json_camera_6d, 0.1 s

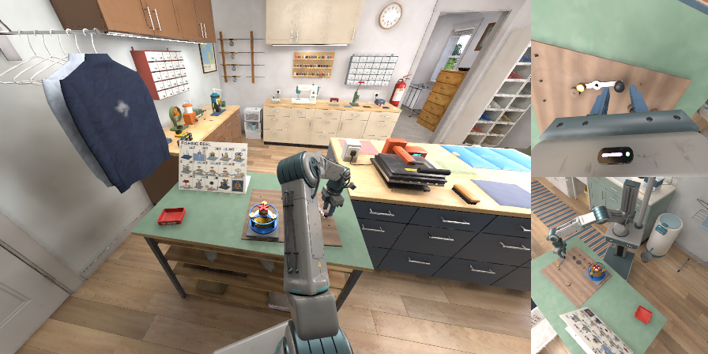R 309 167 879, -1 82 57, 24 56 -79, 36. Base. Camera 1540, 0 -82 -57
{"arm": {"position": [0.309, 0.167, 0.879], "rotation": [0.969, -0.129, 0.209, 0.245, 0.559, -0.792], "gripper": 0.036}, "base": [0.000, 0.000, 0.000]}

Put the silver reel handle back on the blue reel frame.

{"arm": {"position": [0.307, 0.181, 0.888], "rotation": [0.969, -0.129, 0.210, 0.247, 0.558, -0.792], "gripper": 0.036}, "base": [0.000, 0.000, 0.000]}
